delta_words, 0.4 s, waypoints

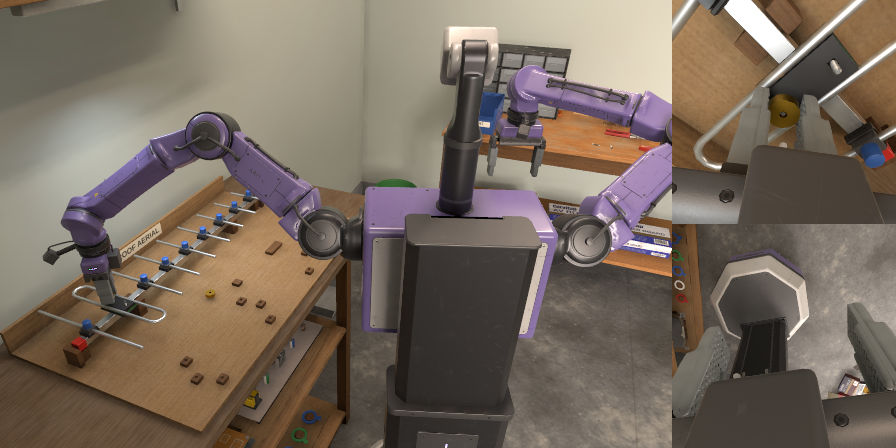R 427 559 1168, 0 100 0, 100 0 -7, 94. L -534 767 955, 0 100 0, 22 0 -98, 24. Base. Camera 859, 0 52 85, 100 1 0

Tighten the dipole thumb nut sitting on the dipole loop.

R right 0 L right 1 up 1 away 1 ccw 4 open 15
